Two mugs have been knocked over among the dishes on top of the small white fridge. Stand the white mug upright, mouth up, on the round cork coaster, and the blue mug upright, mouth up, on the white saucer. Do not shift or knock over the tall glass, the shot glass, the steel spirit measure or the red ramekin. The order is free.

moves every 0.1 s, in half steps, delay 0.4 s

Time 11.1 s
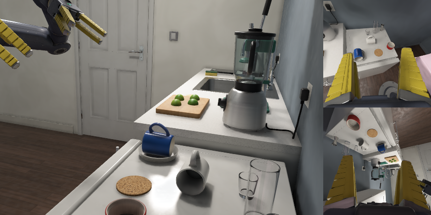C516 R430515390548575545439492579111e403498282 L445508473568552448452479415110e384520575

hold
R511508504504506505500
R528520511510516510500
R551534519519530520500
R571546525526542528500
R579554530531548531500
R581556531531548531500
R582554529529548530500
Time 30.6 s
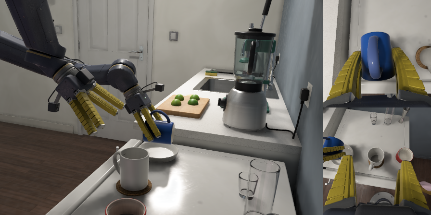C516 R469560428571569489478507403111e428461371 L501583479556580478496476403074e404551547

L502478496432434524500
L503488499433436527500e483540481
L503496499432436529500e484538480
L504500497431436530500
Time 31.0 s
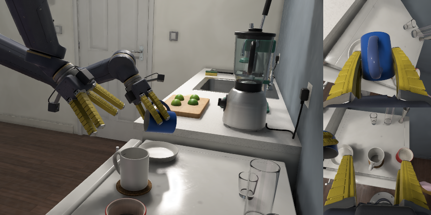C516 R469560428571569489478507403111e428461371 L501577478557576469540441430074e401560544

L504508497432438533500e481550464
L504516497431442538500e481544469
L504522497431444538500e479550459
L501528498432446540500e477556446
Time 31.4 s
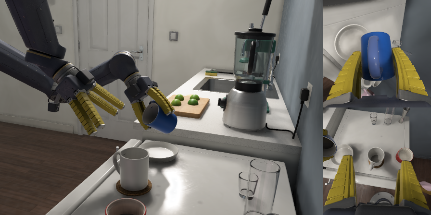C516 R469560428571569489478507403111e428461371 L502575477559569458576435500074e397569538

L501532498435448539500e477544460
L500532500448460533500e480532473
L500530500464472524500e484526475
L501520498482486513500
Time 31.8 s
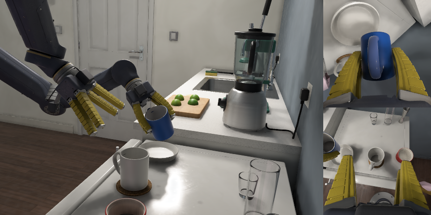C516 R469560428571569489478507403111e428461371 L503581477559562448578474558074e393580529

hold
hold
hold
L497514501502500501500
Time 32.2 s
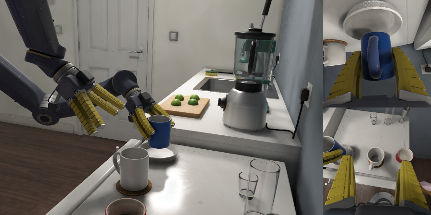C516 R469560428571569489478507403111e428461371 L503586477560558445568500574074e389585523

L495532504
L496536503502500501500
L497526501
L498518499
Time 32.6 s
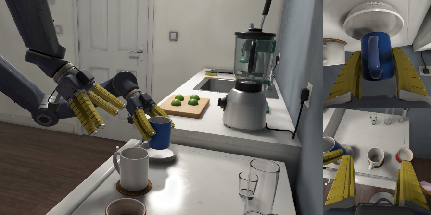C516 R469560428571569489478507403111e428461371 L503587477560559445568500573074e389586523

L500514500
hold
hold
L499504502500500500533
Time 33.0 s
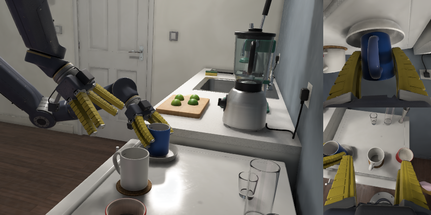C516 R469560428571569489478507403111e428461371 L502594477559559446568500573074e387588522

hold
hold
R500500500 L500504500
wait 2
L500500500
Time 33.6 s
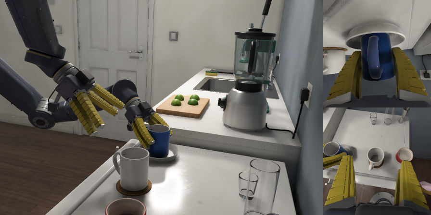C516 R469560428571569489478507403111e428461371 L502594478559559445568500573080e387588522

R500500500
L499496502
L492478507
L483456514
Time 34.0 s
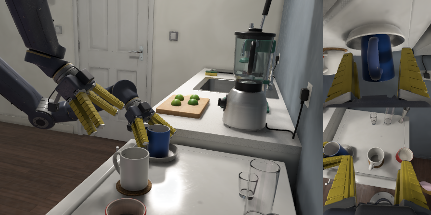C516 R469560428571569489478507403111e428461371 L502595477559559445568500573110e387588522

L473436524
L467422530
L463412534
L461410533
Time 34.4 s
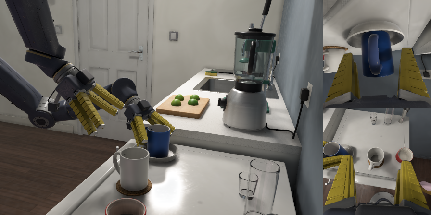C516 R469560428571569489478507403111e428461371 L500588479559559446568500574110e386587524

L464416533
L470426529
L477444521
L484464512
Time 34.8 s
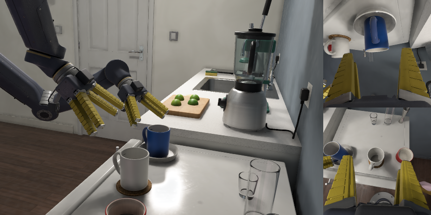C516 R469560428571569489478507403111e428461371 L493572486560559446567499574110e385581535

L492482507
hold
hold
hold
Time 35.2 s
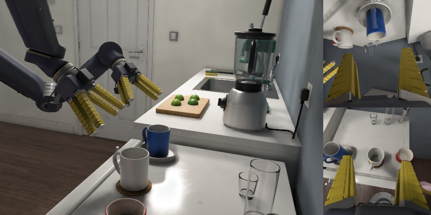C516 R469560428571569489478507403111e428461371 L488560490560559446568499574110e385576542

hold
hold
hold
hold
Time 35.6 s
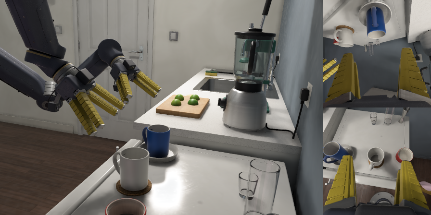C516 R469560428571569489478507403111e428461371 L487559491559559446568500573110e385575542

hold
hold
hold
hold
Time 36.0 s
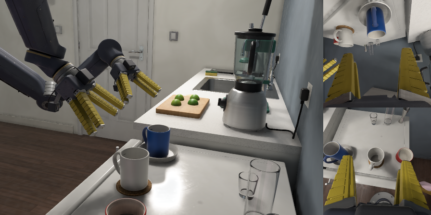C516 R469560428571569489478507403111e428461371 L487559491559559445568500573110e385575542

hold
hold
hold
hold
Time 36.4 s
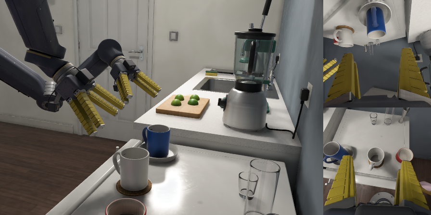C516 R469560428571569489478507403111e428461371 L487559491559559445568500573110e385575542

done
